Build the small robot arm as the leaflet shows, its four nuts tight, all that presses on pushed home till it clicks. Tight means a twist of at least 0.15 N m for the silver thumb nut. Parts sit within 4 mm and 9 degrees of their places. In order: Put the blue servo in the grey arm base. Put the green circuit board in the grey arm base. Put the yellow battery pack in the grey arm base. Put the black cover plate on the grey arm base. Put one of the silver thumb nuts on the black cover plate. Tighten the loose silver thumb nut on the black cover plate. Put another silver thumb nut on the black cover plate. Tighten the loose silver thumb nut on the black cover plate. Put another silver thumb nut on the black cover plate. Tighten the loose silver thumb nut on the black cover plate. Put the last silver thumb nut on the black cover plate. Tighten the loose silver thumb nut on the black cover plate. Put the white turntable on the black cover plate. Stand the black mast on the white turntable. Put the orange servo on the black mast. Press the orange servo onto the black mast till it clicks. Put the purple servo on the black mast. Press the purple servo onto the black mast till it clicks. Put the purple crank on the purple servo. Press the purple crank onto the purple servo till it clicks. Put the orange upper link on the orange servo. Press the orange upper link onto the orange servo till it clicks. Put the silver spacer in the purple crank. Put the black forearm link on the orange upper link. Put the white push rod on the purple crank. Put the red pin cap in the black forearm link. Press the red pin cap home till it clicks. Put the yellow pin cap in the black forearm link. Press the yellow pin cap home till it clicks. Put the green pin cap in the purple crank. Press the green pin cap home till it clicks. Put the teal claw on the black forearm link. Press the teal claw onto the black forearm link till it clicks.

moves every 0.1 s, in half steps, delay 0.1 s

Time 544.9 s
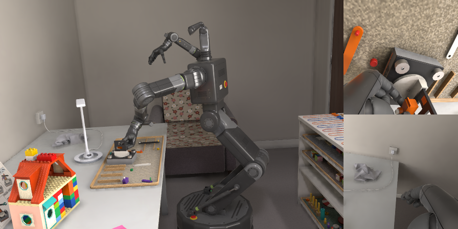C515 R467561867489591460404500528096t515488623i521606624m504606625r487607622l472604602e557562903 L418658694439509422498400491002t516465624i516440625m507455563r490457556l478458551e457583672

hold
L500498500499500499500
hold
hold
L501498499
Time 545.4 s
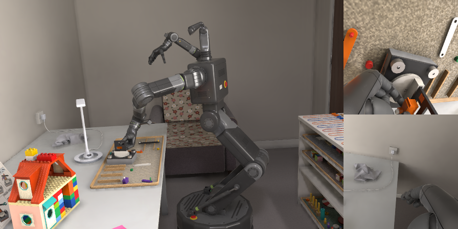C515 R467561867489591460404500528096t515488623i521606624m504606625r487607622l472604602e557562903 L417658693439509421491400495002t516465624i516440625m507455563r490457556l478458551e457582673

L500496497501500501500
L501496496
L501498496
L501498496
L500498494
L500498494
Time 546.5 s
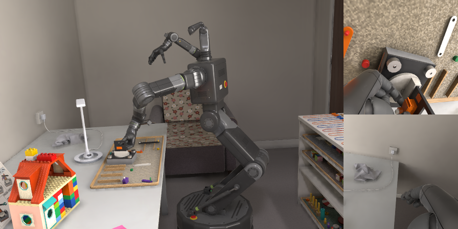C515 R467561867489591460404500528096t515488623i521606624m504606625r487607622l472604602e557562903 L417658691439509421492400495002t516465624i516440625m507455563r490457556l478458551e458582672

L501498499
L501498496503500500500
L501498493
L500498492503498500500
L500498492503498500500t501474489i505527487
L500498492
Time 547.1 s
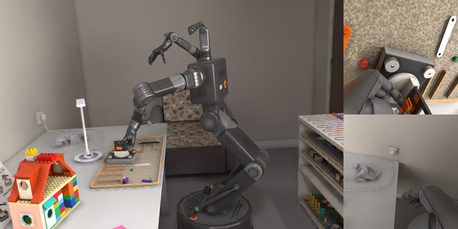C515 R467561867489591460404500528096t515488623i521606624m504606625r487607622l472604602e557562903 L417658690440511421492401493002t516465624i516440625m507455563r490457556l478458551e459582670

L500498494503500500500
hold
L501498499500500500500
hold
hold
hold
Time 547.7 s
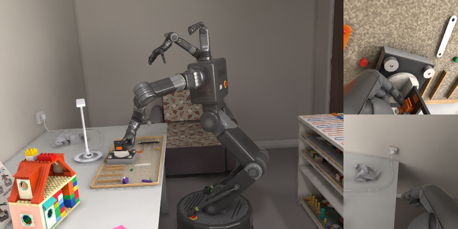C515 R467561867489591460404500528096t515488623i521606624m504606625r487607622l472604602e557562903 L417658690439512421492401492002t515465624i517440625m507455563r490457556l478458551e460581669

hold
hold
hold
hold
L500498497
L501498496
hold
Lt503474489
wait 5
Lt502487496i502514495
Lt501500500i500501500
Lt500501500i500499500
L500500497t500501500i500499500
L500500497t500502500i500498500
Lt500502500i500497500
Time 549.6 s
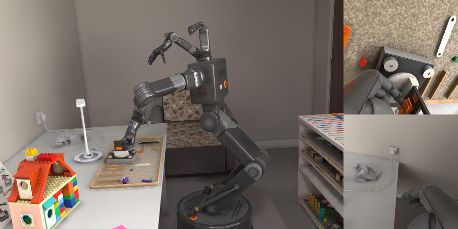C515 R467561867489591460404500528096t515488623i521606624m504606625r487607622l472604602e557562903 L417658689439512421492401492004t514467624i516439625m507455563r490457556l478458551e460581669

Lt500504500i500494500
hold
Lt500504500i499493501
Li500493501
Li500492502
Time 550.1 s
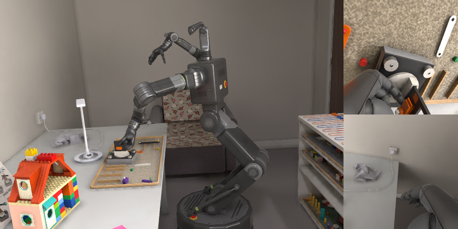C515 R467561867489591460404500528096t515488623i521606624m504606625r487607622l472604602e557562903 L417658689439512421492401492008t514470624i517438624m507455563r490457556l478458551e460581669

Lt501502500
Lt501501500i499491502
Lt501499500
Li499491501
L501502499t500498500i499490502
L503502511
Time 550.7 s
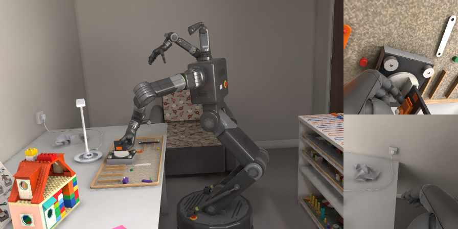C515 R468561867489591460404500528096t515488623i521606624m504606625r487607622l472604602e557562903 L417657690439511421492401492010t514471624i517437624m507455563r490457556l478458551e460581669

L505500527i499490502
L508496541499498499500
L507488548497496497500t500505500i500500499m500501505r500502504l500501501
L501480531497490497500t500511501i500497499m500502507r500501504l500502505
L492472509497486497500t501516500i500492499m500501507r500502507l500501504
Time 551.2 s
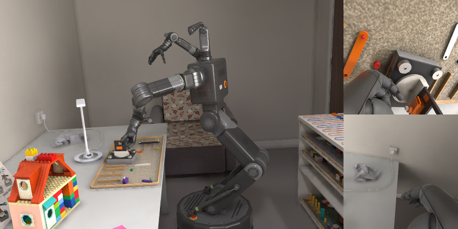C515 R467561867489591460404500528096t515488623i521606624m504606625r487607622l472604602e557562903 L418656698441511420490401493016t514473624i516428626m507456566r490458558l478459552e456583675

L493478496499488499500m500500506l500501502
Lt500507500r500500503l500500502
Lm500499503r500500502
Lr500500502
Ll501500502
Li499500500r500500502 B500499496
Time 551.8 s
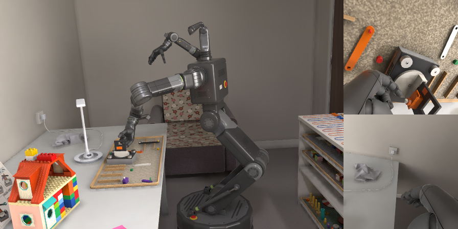C515 R467561867489591460404500528096t515488623i521606624m504606625r487607622l472604602e557562903 L417653697447511416490401493034t515487624i516419625m507456574r490459565l478460557e454582676

B501495484
Ll500500501 B502490468
B503486452
L503496506499500501500l500501501 B504482441
L502496504 B504480434
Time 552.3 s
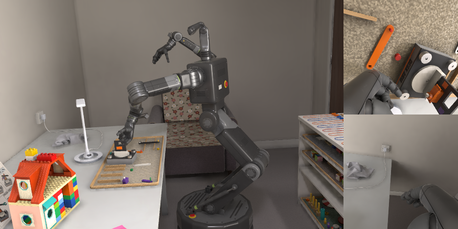C515 R477560877485591462407500536096t515488623i521606624m504606625r487607622l472604602e569562906 L412653712440511421490401494035t515487624i515419625m507456574r490459566l479460559e448582689

B504479431
B503480434
B503482441
B503485452
B502490467
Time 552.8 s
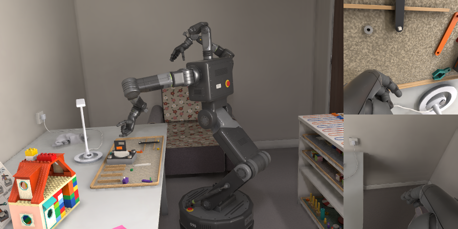C515 R508561903476591466418500558096t515488623i521606624m504606625r487607622l472604602e604562908 L406653758422510438489401497035t515487624i515419625m507456574r490460566l478461560e434582726

B501495484
hold
hold
hold
hold
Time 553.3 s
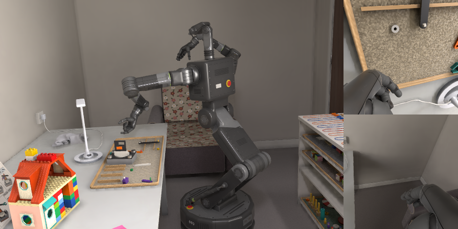C515 R517561908474591467422500562096t515488623i521606624m504606625r487607622l472604602e613562907 L406653770419511443489401498035t515487624i515419625m507456574r490460566l478461560e433582736

hold
L501496499514498505500
R501498499 L503496494530496512500
L501496490537494516500
L501496490539494515500
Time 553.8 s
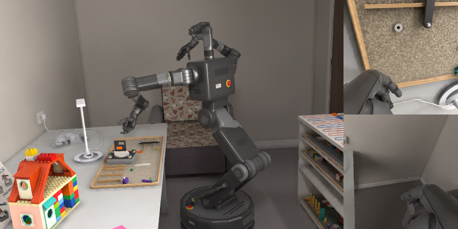C515 R517561908474591467422500562096t515488623i521606624m504606625r487607622l472604602e613562907 L406653769419513443493401488035t515487624i515419625m507456574r490460566l478461560e433581732

L501494493537494513500
L501494493537494513500
L503494491536494512500
L504492490537492510500
L504492490537492510500
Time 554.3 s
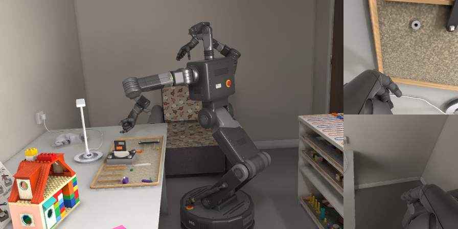C515 R517561907474591467422500562096t515488623i521606624m504606625r487607622l472604602e613562907 L406653767420522444504409459035t515487624i515419625m507456574r490460566l478461560e437581719

L504492490538492509500
L503490489538490509500
L501488490538490509500
L504490490537490508500
L504490490538488506500
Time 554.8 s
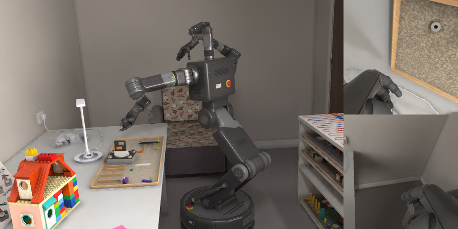C515 R517561907474591467422500562096t515488623i521606624m504606625r487607622l472604602e613562907 L407651765423535447517431429035t515487624i515419625m507456574r490460566l478461560e444579706

L504488490537488505500
L505486489538488503500
L504484487538488503500
L504484487537488502500
L505484489537486499500
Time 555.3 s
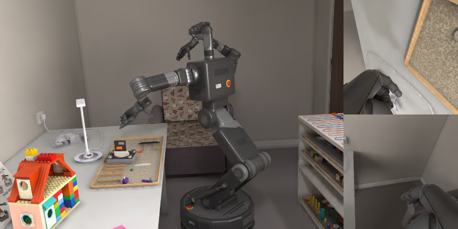C515 R517560907474591467422500562096t515488623i521606624m504606625r487607622l472604602e613562907 L408649762427550454527459413035t515487624i515419625m507456574r490460566l478461560e453577695

L505482489537486499500
L505480489538486498500e546496458
L505482486537486496500
L507480487537486493500
L508480486537486493500
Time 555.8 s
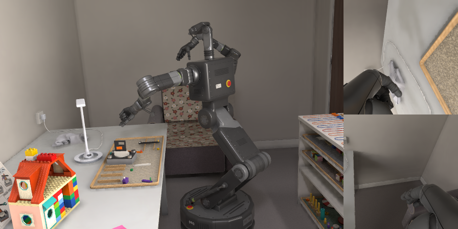C515 R517561907474591467422500562096t515488623i521606624m504606625r487607622l472604602e613562907 L410645760432563463537486408035t515487624i515419625m507456574r490460566l478461560e464575685

L505476486535484492500
L505478486535484489500
L507476487535484489500
L507474487535484486500
L505472486534486485500
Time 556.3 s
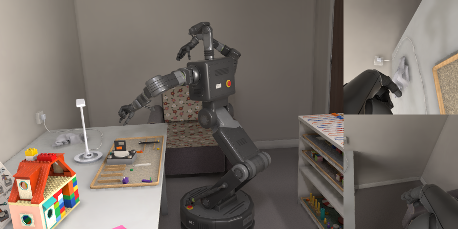C515 R517560907474591468422500562096t515488623i521606624m504606625r487607622l472604602e613562907 L412640756443579479551513415035t515487624i515419625m507456574r490460566l478461560e476575677

L505472486532486484500
L507472484531484482500e545496485
L507470484531484479500e542492488
L505468486528484477500
L505468486526484475500
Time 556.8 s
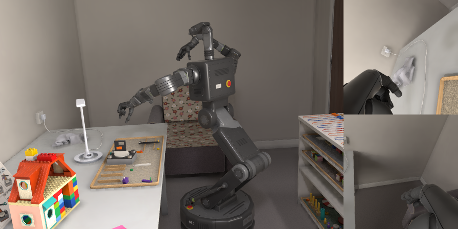C515 R517560907474591468422500562096t515488623i521606624m504606625r487607622l472604602e613562907 L414634753458591496565527429035t515487624i515419625m507456574r490460566l478461560e488573672

L505468486525484474500
L505468483523484473500
L504466484520484470500
L504466484518482467500e509446505
L502466486515482467500
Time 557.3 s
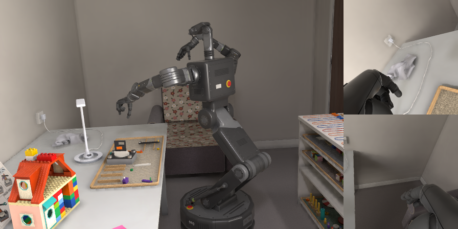C515 R517560907474591468422500562096t515488623i521606624m504606625r487607622l472604602e613562907 L417626749480597512580523445035t515487624i515419625m507456574r490460566l478461560e494561672

L502468486511480466500
L502470486508480466500
L502470486503480465500
L501472484501480465500
L500474486498480465500
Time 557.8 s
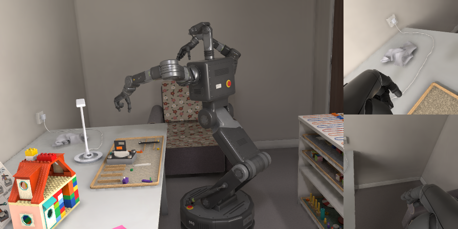C515 R517560907474591468422500562096t515488623i521606624m504606625r487607622l472604602e613562907 L418618745507598519592501461035t515487624i515419625m507456574r490460566l478461560e493554674

L498476484495478468500
L495478485491478469500
L495484485487476471500
L494486483484476471500
L494488480481474474500
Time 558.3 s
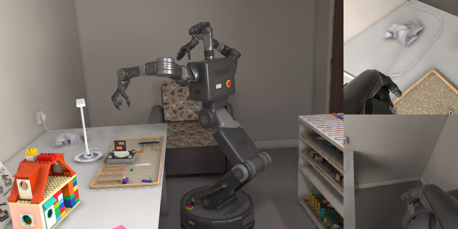C515 R517560907474591468422500562096t515488623i521606624m504606625r487607622l472604602e613562907 L419612740531594518594473481035t515487624i515419625m507456574r490460566l478461560e487550677

L492490479481474476500
L492494479478474479500
L492498479477474481500
L492500479476474482500
L491502478476472485500e465502516
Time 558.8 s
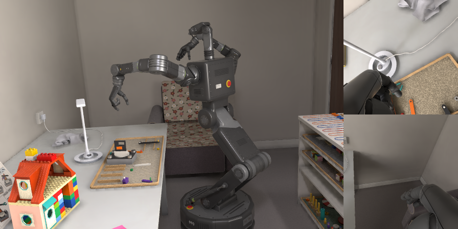C515 R517560907474591468422500562096t515488623i521606624m504606625r487607622l472604602e613562907 L418610735545589511589454506035t515487624i515419625m507456574r490460566l478461560e478547682

L491506475474472486500
L492508473473472491500
L492510473472472492500
L491512472472472495500
L491514472473472496500
